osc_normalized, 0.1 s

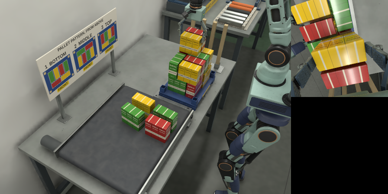R 470 -118 271, -1 -1 -100, 99 -12 -1, 122. Base. Camera 174 1191 1065, 29 -66 -69, -91 -41 0

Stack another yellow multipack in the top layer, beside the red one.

[0.000, 0.000, 0.000, 0.000, 0.000, 0.000, -0.79, 0.000, 0.000, 0.000]
